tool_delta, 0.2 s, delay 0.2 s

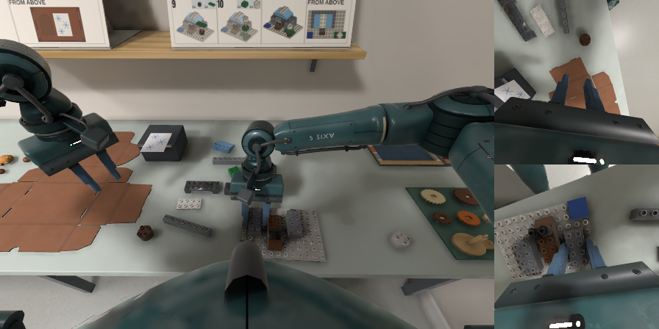R 20 428 230, -2 95 -30, -100 0 7, 35. L -290 298 249, 0 100 0, -61 0 -79, 29. Base. Head 0 46. Camera 454, 0 72 70, 100 0 0

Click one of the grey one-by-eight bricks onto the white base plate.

R516482440499496509500 L554472524500500482499 B500500500
